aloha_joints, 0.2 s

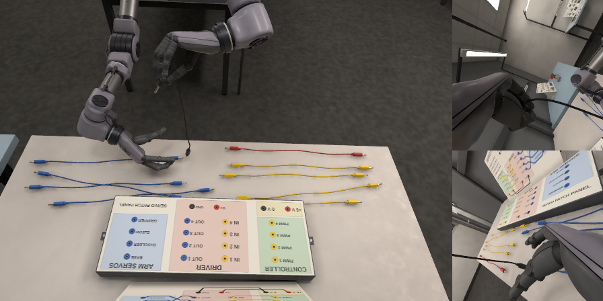R joints 53 2 46 65 -83 26, 669 -62 82, -39 90 -21, 86 28 -42, 87, tips 15 -5 124, 25 95 127, 5 98 125, -15 97 122, -38 96 106. L joints 72 -9 67 59 -85 -69, 711 -25 390, 51 -53 -68, 16 84 -52, 5, tips 15 -35 124, 21 -55 125, 5 -55 125, -11 -49 122, -29 -51 110. Torso joints 354. Base. Camera 1261 97 839, -61 3 -79, -1 100 4
[1.253, -0.163, 1.170, 1.025, -1.480, -1.200, 0.05, 0.015, -0.035, 0.124, 0.021, -0.055, 0.125, 0.005, -0.055, 0.125, -0.011, -0.049, 0.122, -0.029, -0.051, 0.110, 0.925, 0.033, 0.795, 1.127, -1.448, 0.455, 0.91, 0.015, -0.005, 0.124, 0.025, 0.095, 0.127, 0.005, 0.098, 0.125, -0.015, 0.097, 0.122, -0.038, 0.096, 0.106, 0.354, 0.000, 0.000, 0.000]

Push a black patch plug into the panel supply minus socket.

[1.252, -0.163, 1.169, 1.025, -1.479, -1.202, 0.00, 0.018, -0.053, 0.118, 0.020, -0.044, 0.121, 0.005, -0.048, 0.122, -0.011, -0.049, 0.122, -0.029, -0.052, 0.110, 0.925, 0.029, 0.805, 1.082, -1.447, 0.326, 0.75, 0.015, 0.004, 0.124, 0.024, 0.092, 0.126, 0.005, 0.087, 0.125, -0.014, 0.087, 0.122, -0.037, 0.089, 0.109, 0.354, 0.000, 0.000, 0.000]
